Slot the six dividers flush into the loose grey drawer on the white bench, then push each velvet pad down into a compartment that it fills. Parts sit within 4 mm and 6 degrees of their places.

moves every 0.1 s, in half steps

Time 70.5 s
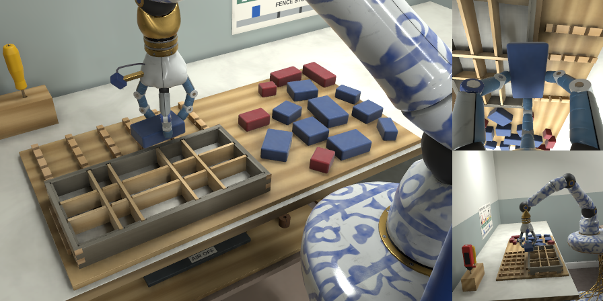C537 R472630443500600500493500600055t500462646i533519646m474515645e521532391

R457508420498514500500
R468514438498510500500
R479518461i488486495m505496498
R490518480
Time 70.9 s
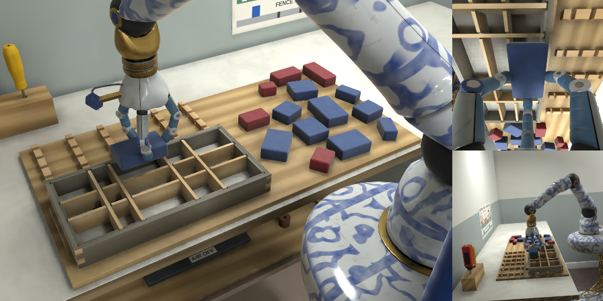C537 R466633432501600500500500600055t500462646i533519646m474515645e519533384

R498512491
hold
hold
R500498502
hold
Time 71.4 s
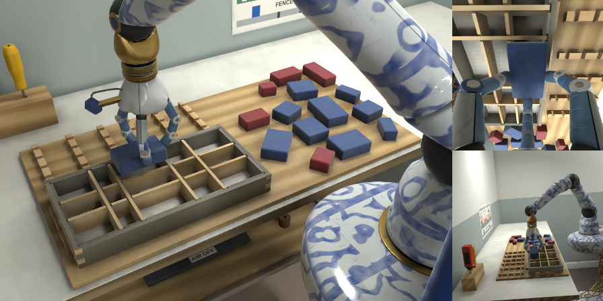C537 R465634430501600499499501600055t500462646i533519646m474515645e518533384

R500504500500500502500
R498510500
R498512500
R500514500t500509498i490491497m503497499
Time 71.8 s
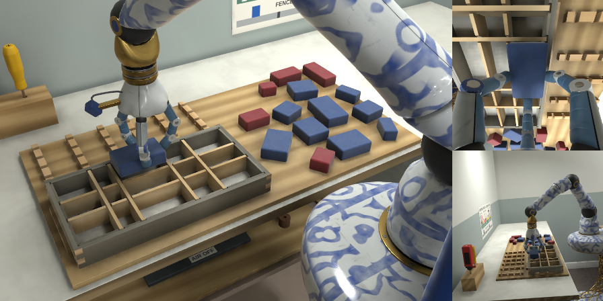C537 R465636430500600499499501600055t500462646i533519646m474515645e518534384

R502514500t500503499i497496499m501499499
R500510500t500499500i501500500m499500500
R500508500t500499500i501500500m499501500
R500508500t500499500i502501500m498501500
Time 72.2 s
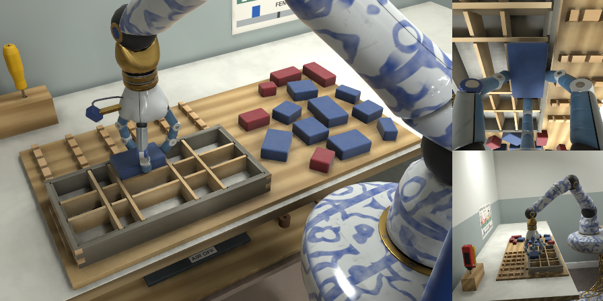C537 R465639430500600499499501600058t500460646i535520646m474515645e517535385

Rt500498500i502501500m498502500
Rt500495500i505502500m493504501
R502500500t500495500i504502500m490505501
Rt500498500i502501500m491505501
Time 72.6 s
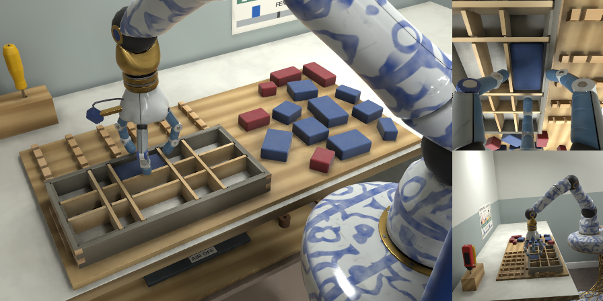C537 R465639430500600499499501600068t500455646i538522646m468519646e517535385

Rm494503501
hold
R495496497498500502500
R484492491497500505500e499498496
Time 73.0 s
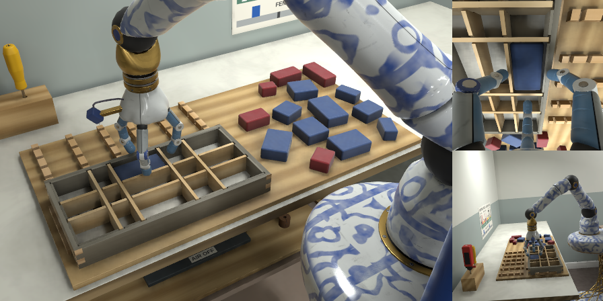C537 R465639430500600498499502600073t500455646i539522646m462522647e517535385

R473490484496500509500e499498496
R464492476493500513500e502498500
R458494475491500516500
R456496475491500516500
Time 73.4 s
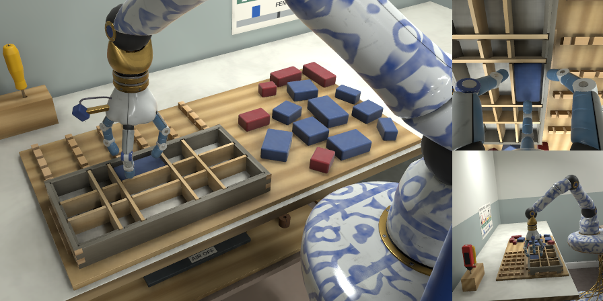C537 R458638426492600494499506600073t500455646i539522646m462522647e517535385

R464504478493500513500
R478516485496500509500
R491518494
hold
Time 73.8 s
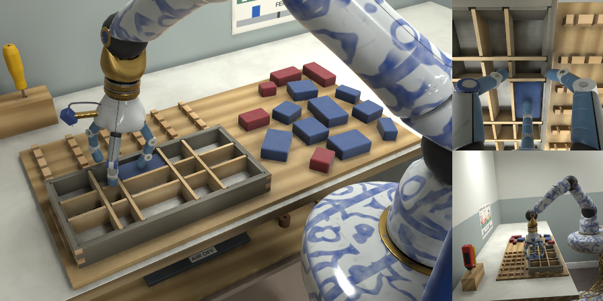C537 R451640422484598490499510600073t500455646i539522646m462522646e516536386

Rm499501500
hold
hold
R500486500m499501501
R505470503
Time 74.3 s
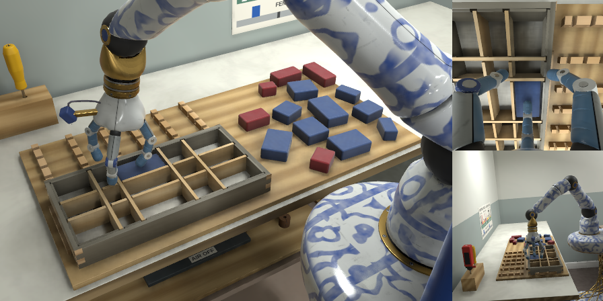C537 R451638422484598490498510600073t500455646i539522646m461522647e516536386

R532460513502494500500
R560462524504486499500
R587474536505476497500
R605488544507470495500
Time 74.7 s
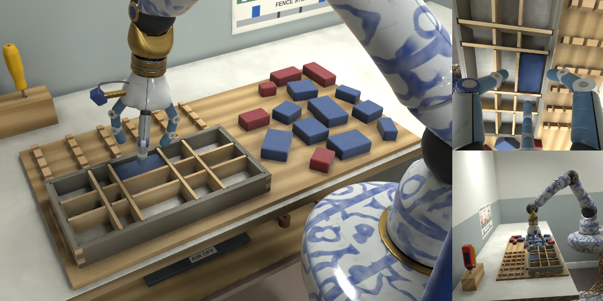C537 R466631428486599491485506599074t500455646i539522646m461523647e525528387

R614496550509468494500
R616498550508466491500e542474515
R617500548508466491500e540478514
R617500548507466493500e544478517
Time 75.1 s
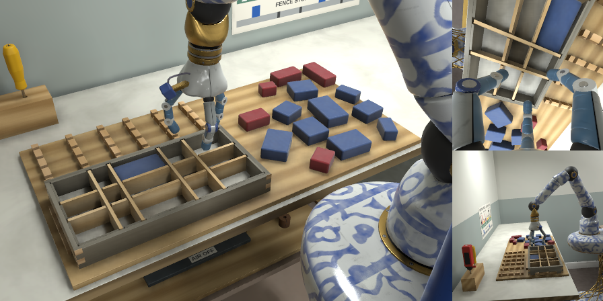C537 R491631439491599495461501592074t500455646i539522646m461523647e535521391

R617498548506466491500
R616500550506466491500
R615506548506466491500
R611510545506468491500
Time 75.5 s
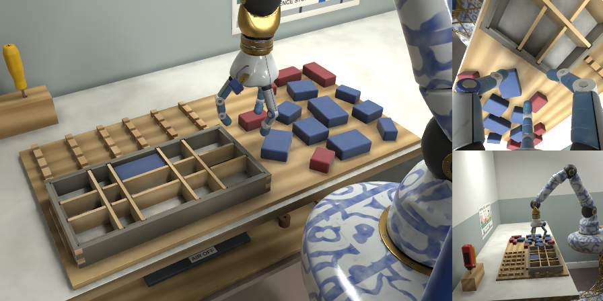C537 R513632449496600497441500581074t500455646i539522646m461523647e545517396

R592518539504472493500
R569528530504480493500
R542532517503488495500
R517528506
